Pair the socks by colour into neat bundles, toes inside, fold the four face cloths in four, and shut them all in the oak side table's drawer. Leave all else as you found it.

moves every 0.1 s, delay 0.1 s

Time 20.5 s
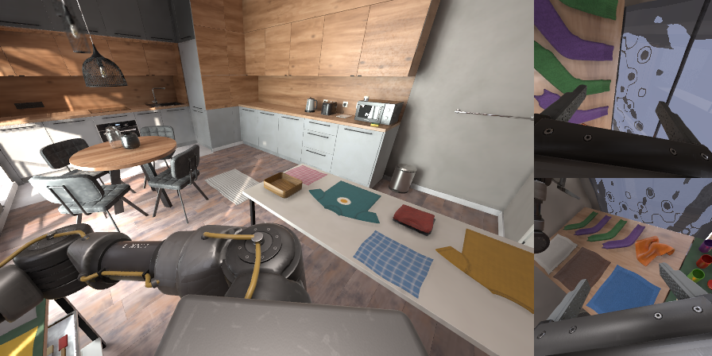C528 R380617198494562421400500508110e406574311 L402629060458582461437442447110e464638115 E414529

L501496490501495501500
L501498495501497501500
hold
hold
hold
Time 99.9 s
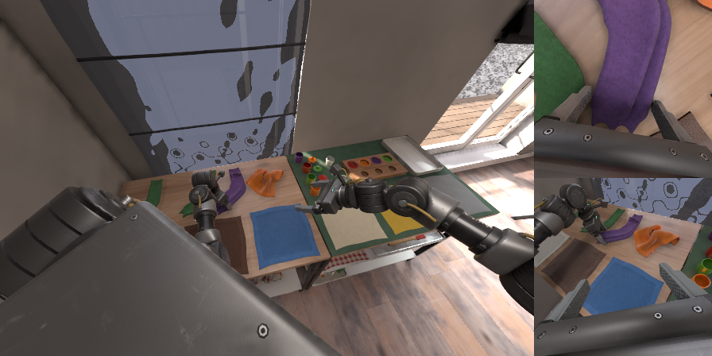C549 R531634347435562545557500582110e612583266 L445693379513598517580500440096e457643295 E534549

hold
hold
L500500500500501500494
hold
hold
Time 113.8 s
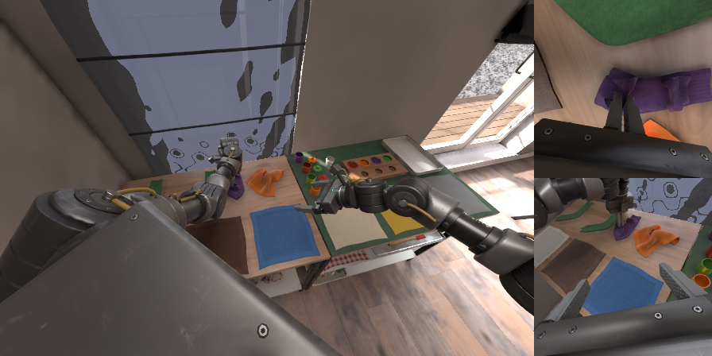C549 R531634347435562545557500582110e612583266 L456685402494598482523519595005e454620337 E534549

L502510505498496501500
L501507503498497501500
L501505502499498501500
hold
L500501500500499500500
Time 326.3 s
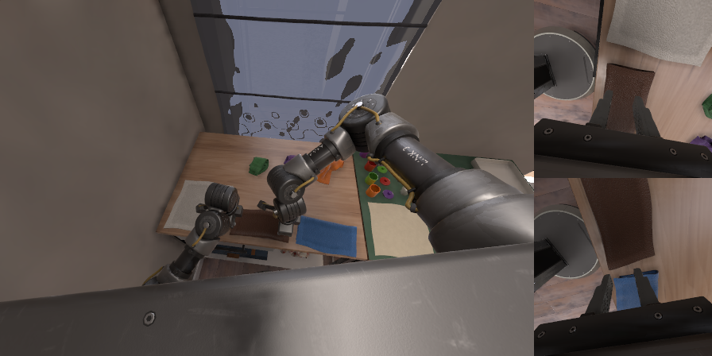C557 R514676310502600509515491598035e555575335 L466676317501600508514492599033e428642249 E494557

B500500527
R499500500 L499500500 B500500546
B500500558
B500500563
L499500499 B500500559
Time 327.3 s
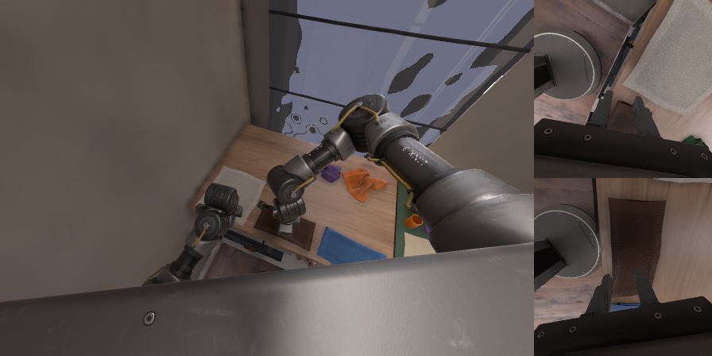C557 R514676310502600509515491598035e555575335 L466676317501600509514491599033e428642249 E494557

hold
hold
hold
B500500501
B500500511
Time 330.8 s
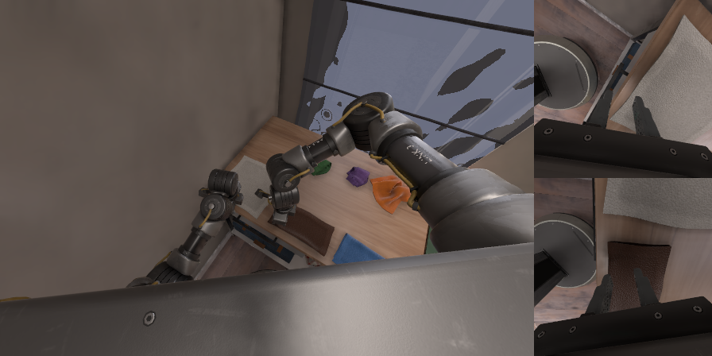C557 R510677322502600506527494596035e557574336 L465677335499600506527494596033e436638264 E494557

R485501538498512501500 L494500555498512503500
R485500538498512501500 L494500556498511502500
R486501537498511501500 L495500555499511502500
R488501534498510501500 L496500549500511502500
R489501528498509501500 L496500542500509502500
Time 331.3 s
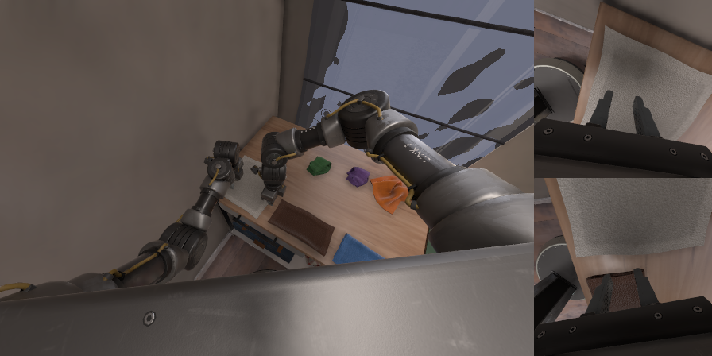C557 R503677342501600501546498589035e551573335 L463677362496600503546499589033e444624288 E494557

R491500520499507501500 L496500531500507502500
R494500514500505501500 L497499521500505501500
R497499507 L499499510
hold
L500500500
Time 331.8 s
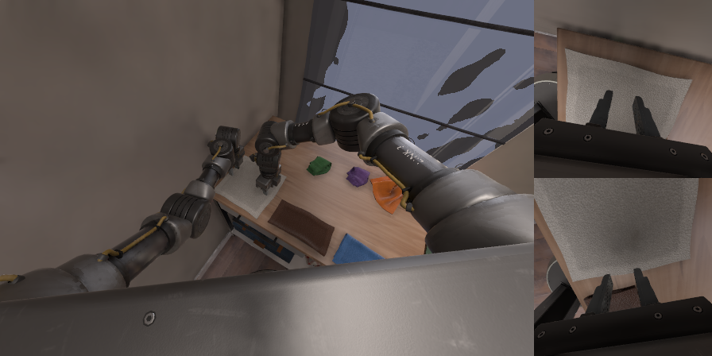C557 R500677350500600500554500584035e548574335 L461677374494600503554501584033e446616297 E494557

R500500500
hold
hold
R500504501 L500504501
R500509502 L500509502
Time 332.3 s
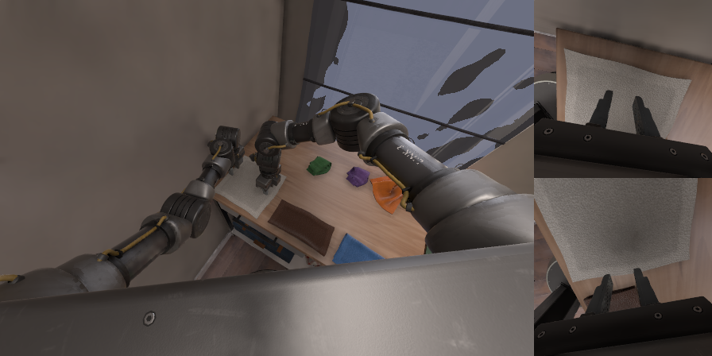C557 R500678350500600500554500584035e548574335 L461678374494600503554500584033e446616297 E494557

R500515503 L501514504500500501500
R500520504 L501518505
R500522504e488512495 L500521505
R500521504e489512494 L500521505
R499516503 L500517503
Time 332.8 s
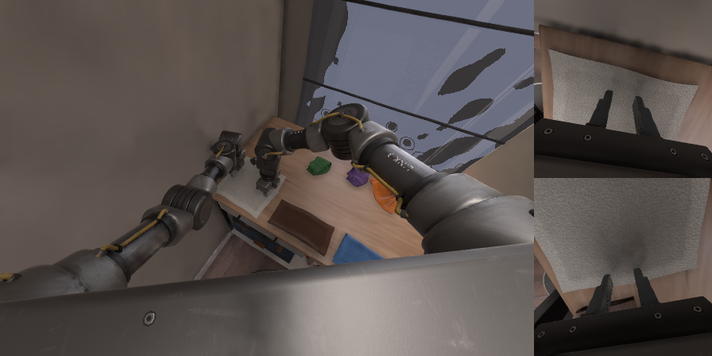C557 R500687352500600500554500584035e544580332 L461687377493600503554501584033e448610302 E494557

R500512502 L501511503
R500506501 L500506501501500500500
hold
hold
L500499500
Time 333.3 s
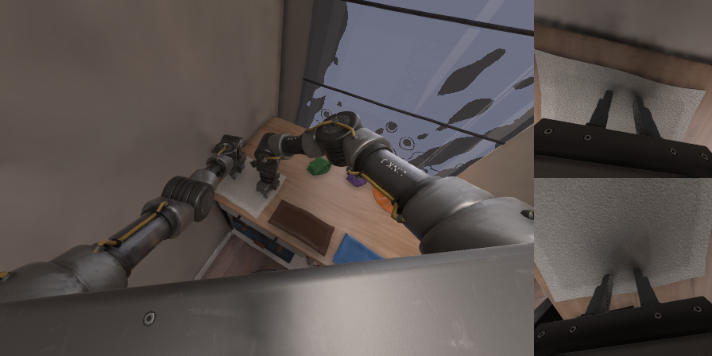C557 R499691352500600500554500584035e542583331 L462690377494600504554500584033e449607305 E494557

hold
R501501501
L500501500
R500501500
hold
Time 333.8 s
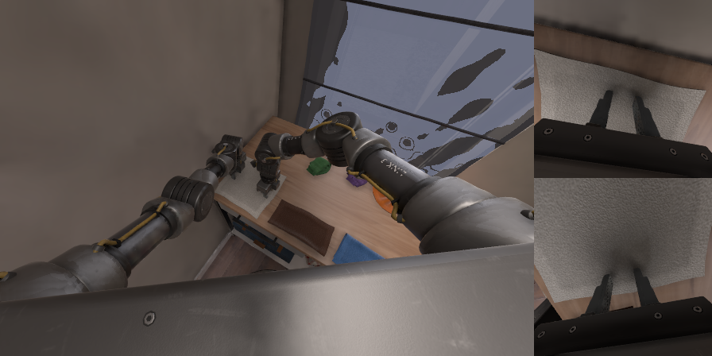C557 R500691353500600500554500584035e542583330 L462691377493600504554500584033e449607305 E494557

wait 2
R500501499 L500501500
hold
R500501500 L500501500
R500501500
hold
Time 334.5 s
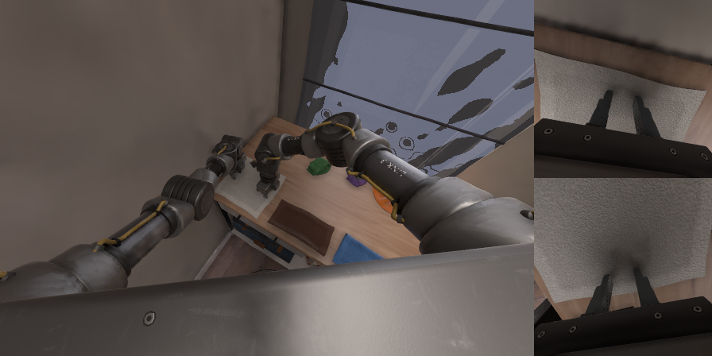C557 R500691353500600500554500584035e542583330 L462691378494600504554500584033e449607305 E494557

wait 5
L499501500
L499502500
hold
hold
L500502500
L500503500
hold
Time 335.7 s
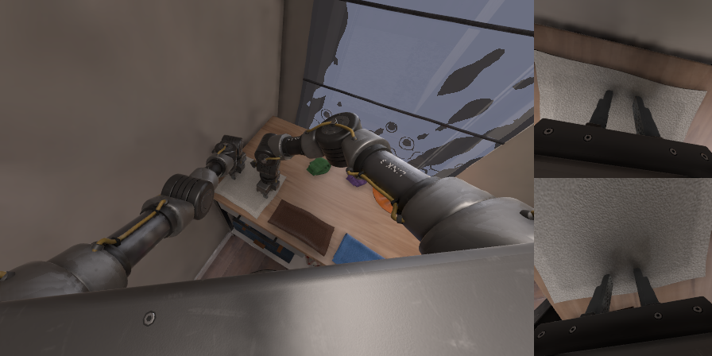C557 R500691353500600500554500584035e542583331 L462691378494600504554500584033e449606306 E494557

hold
R500501500500500499492 L499503500500500500495
hold
hold
R500501501500500500504
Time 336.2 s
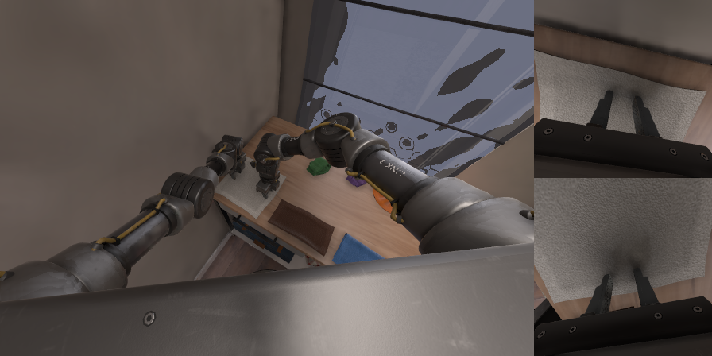C557 R499691353500600500554499584028e542583331 L462691378494600504554500584028e449605307 E494557

hold
hold
R500501500500500500495 L499503499499500500494
hold
hold
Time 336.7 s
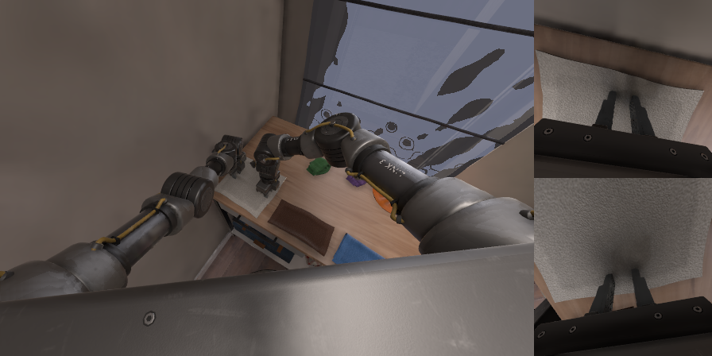C557 R499691353500600500554499584023e542583331 L462691378494600503554500584023e449604307 E494557

hold
R500501500499500500495 L499503499500500500496
hold
R500501501500500500500
hold
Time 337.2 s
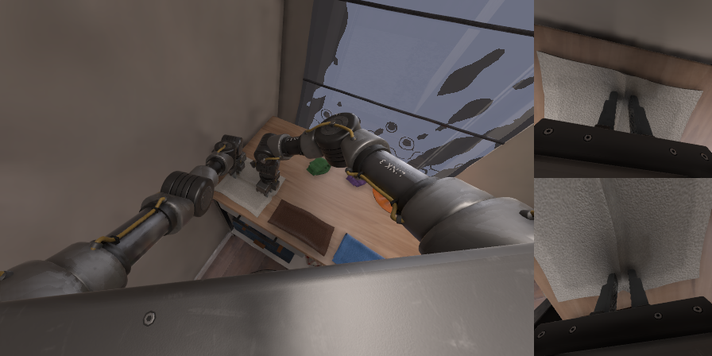C557 R499691353500600500554500584019e542583331 L462691378494600504555500584019e449605307 E494557

R501501500500500500494 L499503499500499501494
hold
hold
R500501501
R500501501500500500494 L500503499500500500493
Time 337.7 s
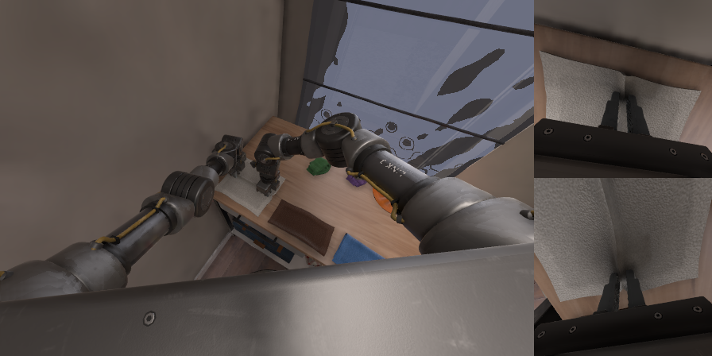C557 R499691353500600500554500584013e542583331 L462691378493600504554500584013e449605307 E494557

R500501500500500500494 L500503499500500500493
hold
hold
hold
L499503499499500500490
hold
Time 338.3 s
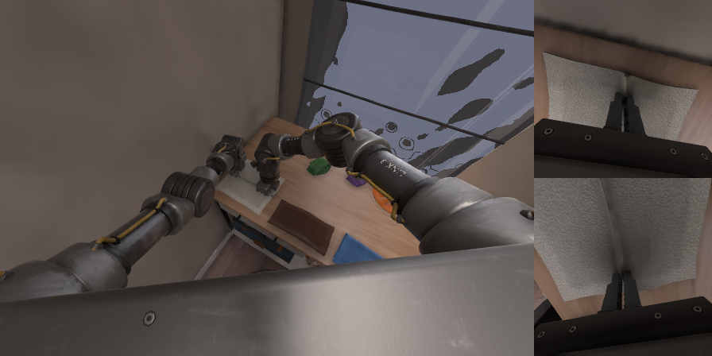C557 R499691353500600500554500584006e542583331 L462691378494600504554500584004e450605307 E494557

L499503499500500500500
hold
hold
hold
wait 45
R501497500 L499499499
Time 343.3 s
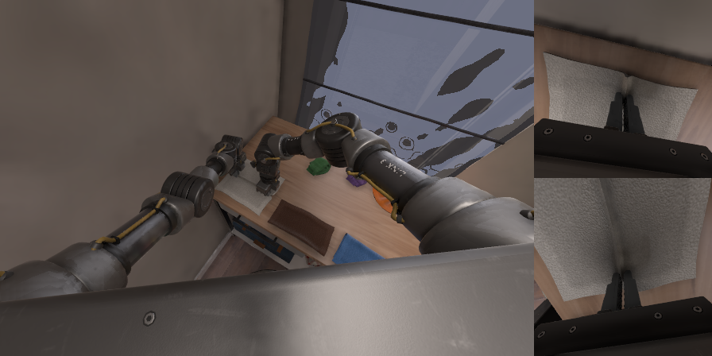C557 R499691353500600500554500584006e542583331 L462691378494600504554500584004e449605307 E494557

R501493500 L500494499
R501486501 L500487499
R501480501 L501480500
R501474501 L501475500
R503472502 L502472501
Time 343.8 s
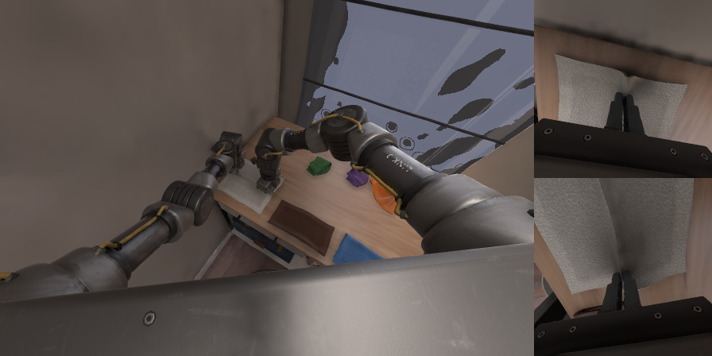C557 R500683353500600500554500584006e546578333 L462684378494600504554500584004e448611302 E494557

R504472504500500499500 L503472502
R504472506501500498500e506477506 L504472504501501499500
R505473508503500498500e502477507 L505473507502501498500
R507473510504500497500 L506474509504500497500
R510474513504500497500 L509474513505500497500
